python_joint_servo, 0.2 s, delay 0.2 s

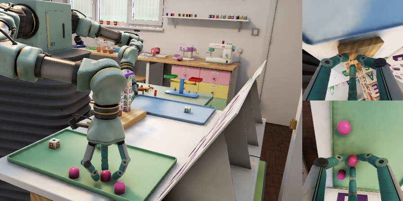R joints 72 64 -82 77 113 -97 -11, 496 -509 27, 0 0 -100, 59 81 0, 37, tips 0 -27 147, 23 13 147, -23 13 147. L joints 71 40 -94 125 77 -55 -66, 395 4 53, 11 -61 -79, 98 18 0, 22, tips 0 19 147, 16 -10 147, -16 -9 147. Torso joints 345. Base. Camera 701 -1089 395, -16 95 -28, 98 18 5
right.servo_j([1.259, 1.115, -1.429, 1.347, 1.965, -1.685, -0.195])
right.gripper.move(0.037)
right.move_thumb(0.000, -0.027, 0.147)
right.move_index(0.023, 0.013, 0.147)
right.move_middle(-0.023, 0.013, 0.147)
left.servo_j([1.234, 0.705, -1.635, 2.190, 1.352, -0.965, -1.150])
left.gripper.move(0.022)
left.move_thumb(0.000, 0.019, 0.147)
left.move_index(0.016, -0.010, 0.147)
left.move_middle(-0.016, -0.009, 0.147)
torso.move(0.345)
base.move(0.000, 0.000, 0.000)

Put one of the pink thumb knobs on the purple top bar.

right.servo_j([1.253, 1.113, -1.428, 1.342, 1.964, -1.681, -0.198])
right.gripper.move(0.031)
right.move_thumb(0.000, -0.022, 0.147)
right.move_index(0.019, 0.010, 0.147)
right.move_middle(-0.019, 0.011, 0.147)
left.servo_j([1.233, 0.705, -1.635, 2.189, 1.350, -0.964, -1.150])
left.gripper.move(0.023)
left.move_index(0.017, -0.010, 0.146)
